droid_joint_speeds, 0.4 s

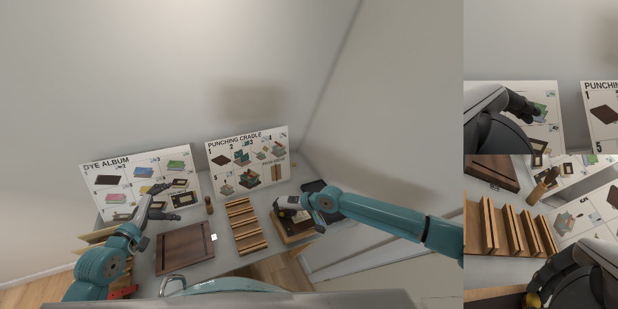R joints 35 56 -73 98 71 -31 -26, 372 -224 74, -1 -1 -100, 51 86 -1, 13, tips 15 32 124, 24 60 125, 6 60 125. L joints -31 12 2 132 28 -29 32, 360 191 230, 49 -60 -63, -87 -39 -30, 96, tips 15 12 123, 21 -106 124, 4 -106 125. Torso joints 507. Base. Camera 101 -2 716, 70 -2 -72, -3 -100 0

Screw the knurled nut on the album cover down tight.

[-0.93, -0.27, 0.92, 0.43, -2.05, -0.63, 2.40, 1.00, 0.000, 0.000, 0.000, 0.000, 0.000, 0.000, 0.000, 0.000, 0.000, 0.00, 0.00, 0.00, 0.00, 0.00, 0.00, 0.00, 0.00, 0.000, 0.000, 0.000, 0.000, 0.000, 0.000, 0.000, 0.000, 0.000, 0.000, 0.000, 0.000, 0.000]
